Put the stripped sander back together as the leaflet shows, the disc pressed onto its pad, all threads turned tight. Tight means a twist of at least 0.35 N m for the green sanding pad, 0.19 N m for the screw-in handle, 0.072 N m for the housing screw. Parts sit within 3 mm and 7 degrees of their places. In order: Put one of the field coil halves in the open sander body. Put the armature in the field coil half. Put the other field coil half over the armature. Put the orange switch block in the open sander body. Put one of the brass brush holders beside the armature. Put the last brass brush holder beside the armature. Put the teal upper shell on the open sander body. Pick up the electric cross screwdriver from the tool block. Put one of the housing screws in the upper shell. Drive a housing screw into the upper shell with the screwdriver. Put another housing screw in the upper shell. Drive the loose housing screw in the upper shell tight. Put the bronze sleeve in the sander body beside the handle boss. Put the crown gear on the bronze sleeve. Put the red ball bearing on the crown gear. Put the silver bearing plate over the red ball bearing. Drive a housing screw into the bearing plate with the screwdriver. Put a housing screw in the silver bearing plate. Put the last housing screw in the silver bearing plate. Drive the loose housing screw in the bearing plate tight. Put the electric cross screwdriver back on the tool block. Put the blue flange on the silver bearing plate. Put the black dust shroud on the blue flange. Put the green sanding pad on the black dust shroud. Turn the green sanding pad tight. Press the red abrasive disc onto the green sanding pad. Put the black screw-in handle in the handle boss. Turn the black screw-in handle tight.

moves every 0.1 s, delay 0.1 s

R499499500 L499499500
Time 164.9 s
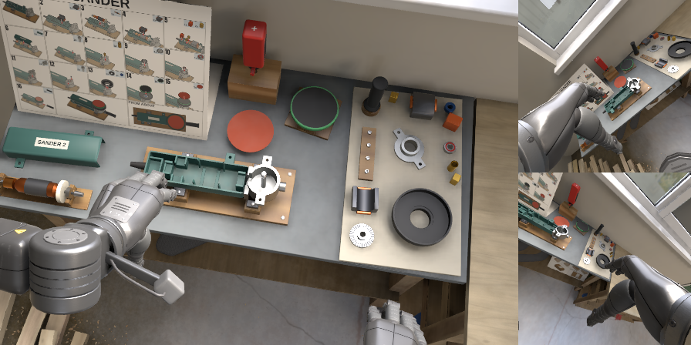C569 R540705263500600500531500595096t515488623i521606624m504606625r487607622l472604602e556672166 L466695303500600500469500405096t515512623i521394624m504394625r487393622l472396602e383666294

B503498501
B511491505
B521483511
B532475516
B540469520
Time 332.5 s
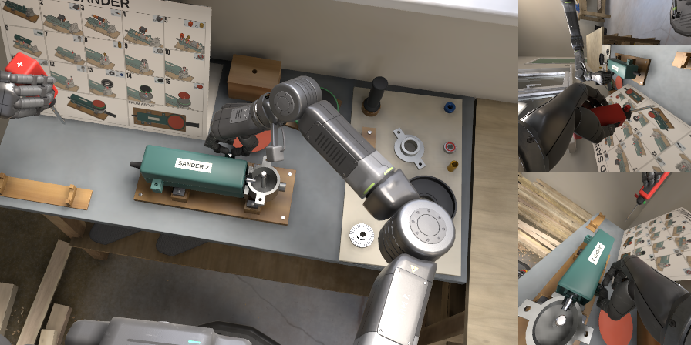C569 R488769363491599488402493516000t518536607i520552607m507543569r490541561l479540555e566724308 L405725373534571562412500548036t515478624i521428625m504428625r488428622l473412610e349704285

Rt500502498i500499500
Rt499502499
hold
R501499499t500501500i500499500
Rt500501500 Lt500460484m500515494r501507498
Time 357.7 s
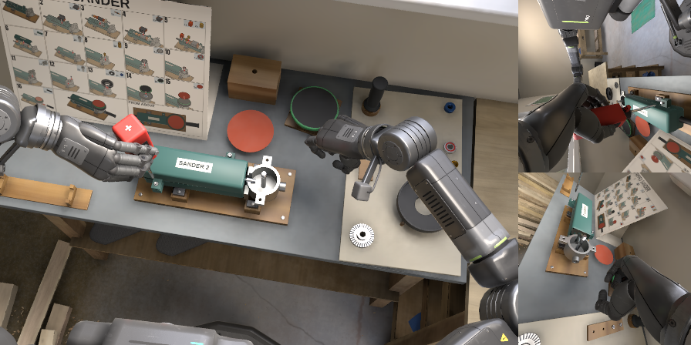C569 R540760356497600501418497558008t518531606i518563608m507544574r490540566l479539560e602720277 L451723344552570548434498575036t515479624i522429625m504428625r488428622l473412610e353701294

R556507504497509502500
R556506505497510503500
R556506505497510503500
R556506505497509502500
R555507504497509502500e501498499
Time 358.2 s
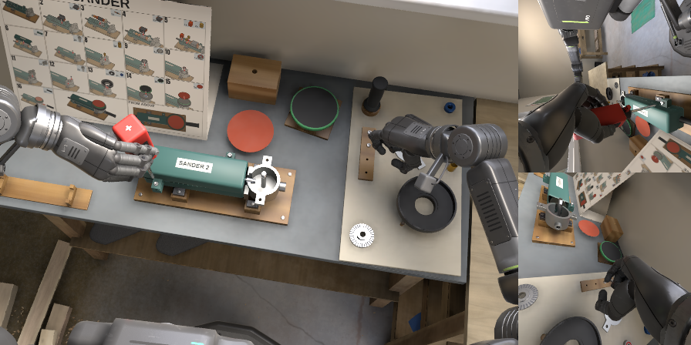C569 R569764359492600496430497571008t518531606i518563608m507544574r490540566l479539560e606721270 L451723344552570548434498575036t515479624i522429625m504428625r488428622l473412610e353701294

R555507505497510502500
R555506505497510502500
R550510504497508502500
R540516503497507501500
R525519502498505500500
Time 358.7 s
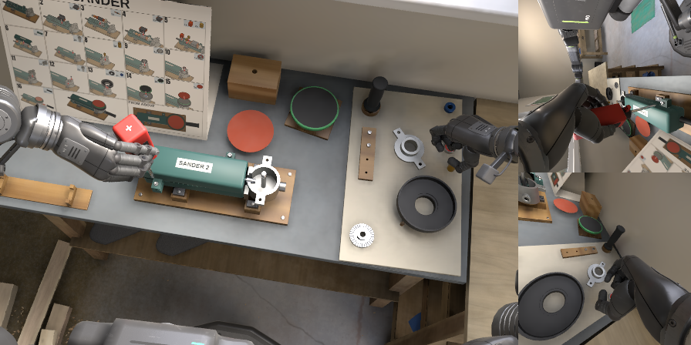C569 R598769361486599492443499582008t518531606i518563608m507544574r490540566l479539560e605721272 L451723344552570548434498575036t515479624i522429625m504428625r488428622l473412610e353701294

R511518500
R503512499
L500498498
hold
hold
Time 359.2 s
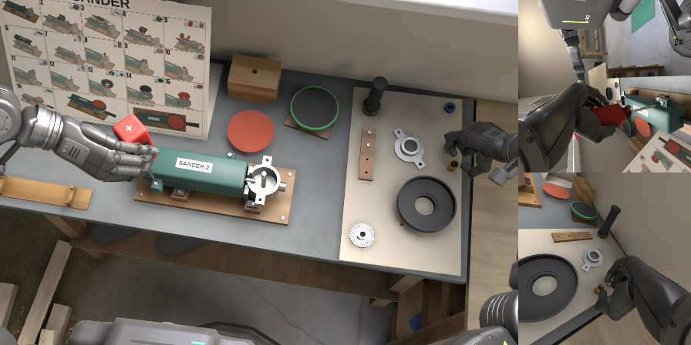C569 R605777362485598491446500584008t518531606i518563608m507544574r490540566l479539560e602724276 L451723344552570548434498575036t515479624i522429625m504428625r488428622l473412610e353701294

hold
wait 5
R498499500 L498499499
hold
hold
hold
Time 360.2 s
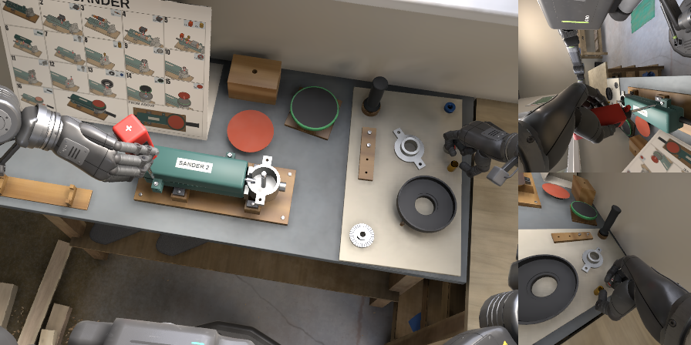C569 R605777362486599491446500584008t518531606i518563608m507544574r490540566l479539560e602724276 L451723344552570548434498575036t515479624i522429625m504428625r488428622l473412610e353701294

L499505499
L499510498
L500512498
L500509499
L499505499
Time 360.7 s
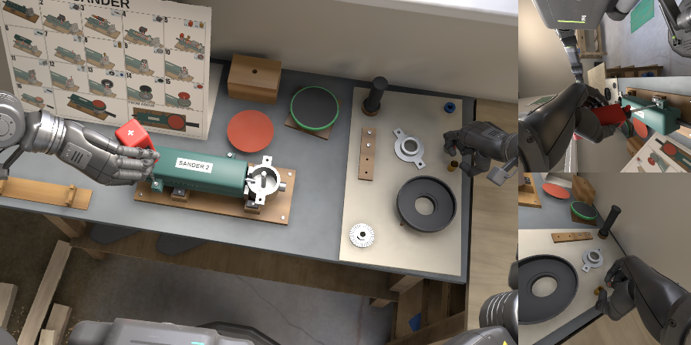C569 R605777362486599491446500584008t518531606i518563608m507544574r490540566l479539560e602724276 L451728344552570548434498575036t515479624i522429625m504428625r488428622l473412610e353702293

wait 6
L500498499
hold
L500500499
L500501498
L500502498
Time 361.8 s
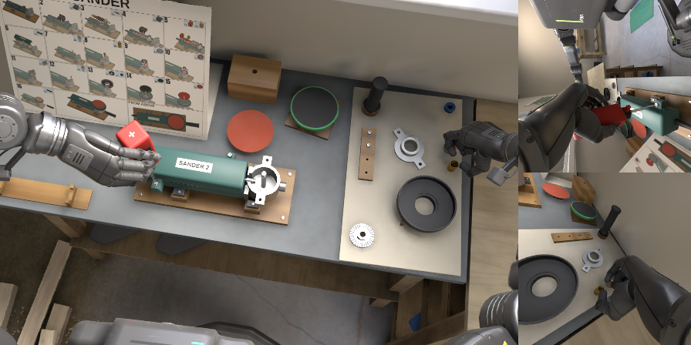C569 R605777362486599491446500584008t518531606i518563608m507544574r490540566l479539560e602724276 L451729344552570548434498575036t515479624i522429625m504428625r488428622l473412610e353703293

L499503499
L499504499
L499505499t503458483i498524492m501513496r501507498
L499505499
L499506500
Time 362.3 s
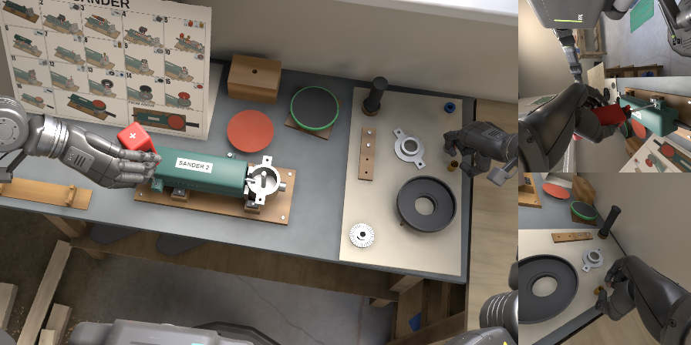C569 R605776362486599491446500584008t518531606i518563608m507544574r490540566l479539560e602724276 L451730344553570548434498575035t515479624i521429625m504428625r488428622l473412610e353703293

hold
hold
hold
hold
hold
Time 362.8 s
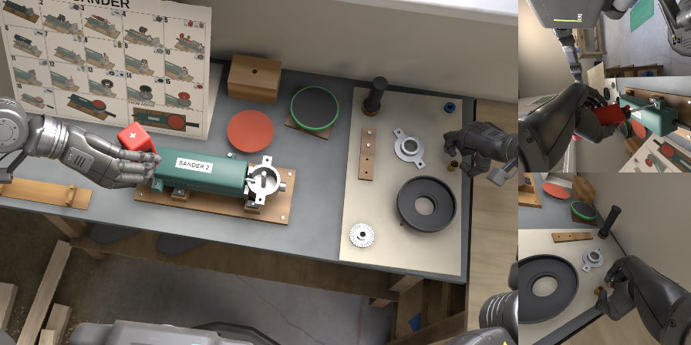C569 R605777362486598491446500584008t518531606i518563608m507544574r490540566l479539560e602724276 L451730344553570549434498575035t514479624i519429625m504428625r488429621l473412610e353704293

L500506499
hold
Lt505458484r500506498
hold
hold
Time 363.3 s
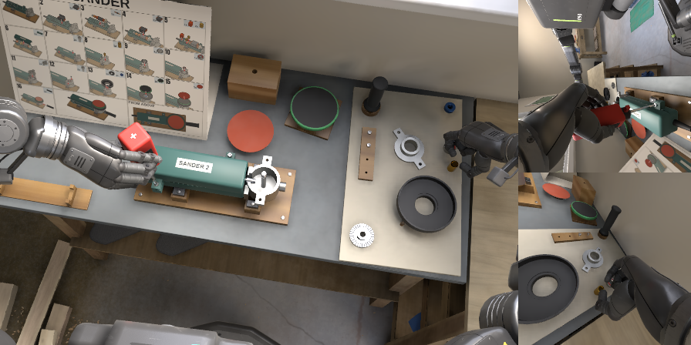C569 R605777362486599491446500584008t518531606i518563608m507544574r490540566l479539560e602724276 L451731344553570549434498575035t514479624i519429625m504428625r488428621l473412610e352704293

hold
hold
hold
L499506500
hold
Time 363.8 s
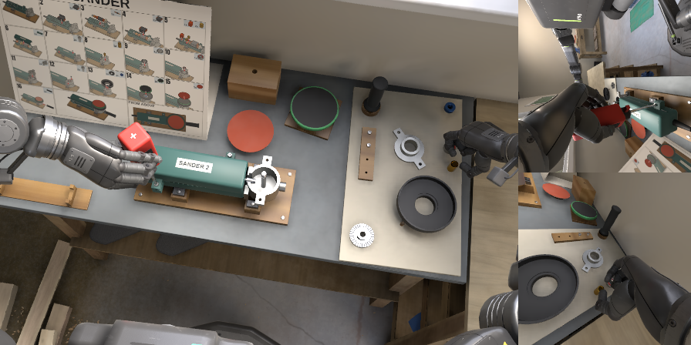C569 R605777362486599491446500584008t518531606i518563608m507544574r490540566l479539560e602724276 L451731344553570549434498575036t514479624i519429625m504428625r487428621l473412610e353704293

hold
hold
Lt506458483
hold
hold
